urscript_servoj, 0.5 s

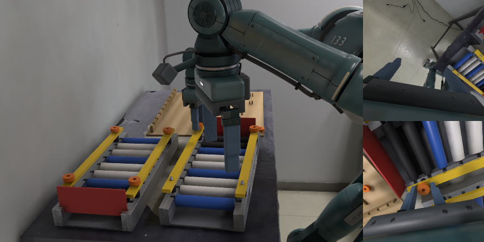R joints 82 42 -87 96 -96 89 -111, 485 -187 102, 0 0 -100, 26 97 0, 35. L joints 132 83 -104 101 -79 116 -139, 355 459 310, -1 0 -100, 35 -93 0, 110. Torso joints 324. Base. Camera 294 1087 590, 18 -92 -35, -98 -17 -6
servoj([1.4375, 0.7258, -1.5115, 1.6764, -1.6742, 1.5474, -1.9350]) # right
rq_move(173) # right
servoj([2.2999, 1.4425, -1.8201, 1.7665, -1.3769, 2.0219, -2.4220]) # left
rq_move(0) # left
set_torso([0.324])
set_base([0.000, 0.000, 0.0000])

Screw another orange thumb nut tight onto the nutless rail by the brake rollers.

servoj([1.4631, 0.7241, -1.5465, 1.6741, -1.6583, 1.5308, -2.9253]) # right
